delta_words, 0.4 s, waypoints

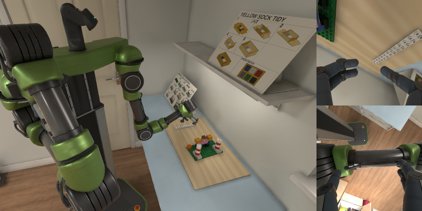R -305 305 379, 0 100 0, 76 0 -65, 126, tips 0 -75 146, 12 74 147, -12 74 147. L 270 809 1047, 43 87 23, -71 18 68, 44, tips 0 31 129, 12 -30 130, -12 -30 131. Base. Camera 1699, 1 54 84, 100 -2 0

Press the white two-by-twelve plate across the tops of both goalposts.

R right 1 away 1 tipaway 0 L left 22 down 49 away 56 tipnear 7 cw 24 tipleft 28 close 1t500501500i500500500m500500500 B500500500
